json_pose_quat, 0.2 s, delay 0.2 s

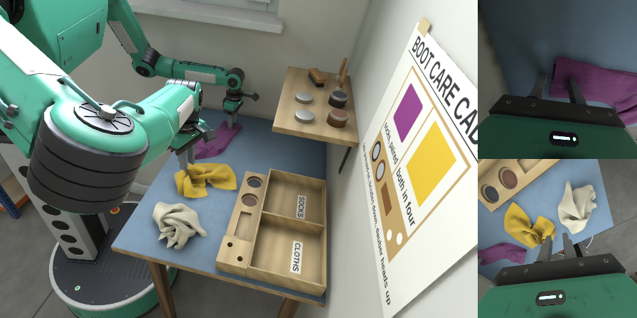R 409 -135 195, 0 -1 -100, -50 -86 1, 22. L 512 339 16, 1 -4 -100, -33 -94 3, 43. Base. Camera 547 -704 731, 1 75 -66, 100 5 7
{"right": {"position": [0.409, -0.135, 0.195], "rotation": [0.005, 0.966, -0.260, -0.001], "gripper": 0.022}, "left": {"position": [0.512, 0.339, 0.016], "rotation": [0.017, 0.986, -0.165, 0.010], "gripper": 0.043}, "base": [0.000, 0.000, 0.000]}

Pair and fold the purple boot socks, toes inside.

{"right": {"position": [0.410, -0.135, 0.195]}, "left": {"position": [0.512, 0.339, 0.013], "rotation": [0.016, 0.986, -0.165, 0.009], "gripper": 0.040}}
